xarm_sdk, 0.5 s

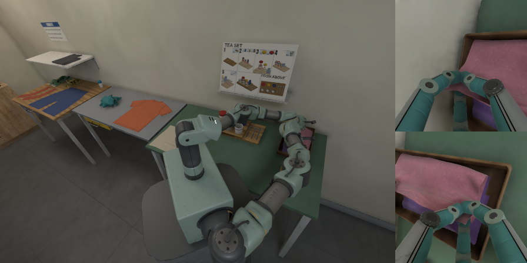R 667 181 70, 51 13 -85, -79 -32 -53, 0, tips 0 -4 148, 8 3 148, -4 8 148. L 822 315 73, 74 20 -65, -12 -90 -41, 0, tips 0 5 148, 6 -3 148, -7 -6 149. Base. Camera -11 -360 892, 15 74 -66, 95 -30 -13
right.set_servo_cartesian([667.0, 181.0, 70.2, -148.1, -3.5, -69.9])
right.set_gripper_position(0)
right.move_thumb(0.0, -4.0, 148.1)
right.move_index(7.9, 2.5, 148.3)
right.move_middle(-4.0, 8.2, 147.6)
left.set_servo_cartesian([822.4, 314.8, 73.1, -147.5, -39.7, -30.0])
left.set_gripper_position(0)
left.move_thumb(0.0, 5.4, 148.3)
left.move_index(5.9, -3.1, 147.8)
left.move_middle(-7.5, -6.5, 148.9)
base.move(0.0, 0.0, 0.0)

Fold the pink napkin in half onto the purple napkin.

right.set_servo_cartesian([657.7, 189.8, 54.6, -148.0, -6.3, -67.6])
right.set_gripper_position(38)
right.move_thumb(0.0, 10.8, 139.5)
right.move_index(-10.6, -6.4, 136.7)
right.move_middle(8.8, -5.3, 136.5)
left.set_servo_cartesian([814.2, 324.7, 57.7, -145.6, -36.2, -31.7])
left.set_gripper_position(47)
left.move_thumb(0.0, -10.3, 139.5)
left.move_index(-10.7, 6.8, 136.1)
left.move_middle(11.0, 6.4, 136.3)
base.move(0.1, 0.0, 0.0)
